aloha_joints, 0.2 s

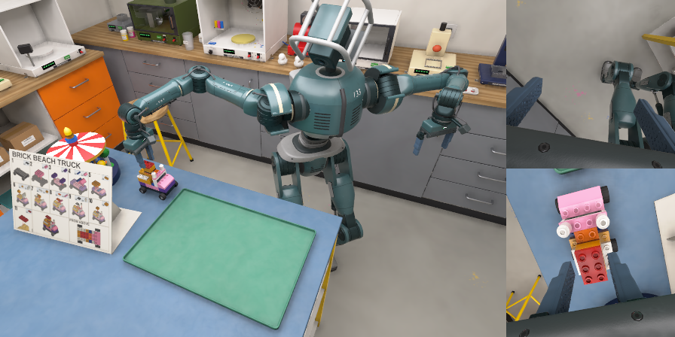R joints 77 141 -85 84 -79 88 -106, -21 -699 145, 0 1 -100, 76 -65 -1, 41. L joints 133 96 -119 144 -81 102 -130, 249 328 148, 0 1 -100, 0 -100 -1, 110. Torso joints 385. Base. Camera 1003 -520 906, -74 17 -66, 26 96 -5
[2.322, 1.678, -2.073, 2.516, -1.421, 1.776, -2.269, 1.00, 1.336, 2.457, -1.489, 1.473, -1.383, 1.529, -1.849, 0.37, 0.385, 0.000, 0.000, 0.000]

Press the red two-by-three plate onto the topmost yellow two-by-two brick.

[2.321, 1.679, -2.073, 2.517, -1.422, 1.775, -2.270, 1.00, 1.279, 2.470, -1.397, 1.437, -1.343, 1.597, -1.878, 0.37, 0.385, 0.000, 0.000, 0.000]
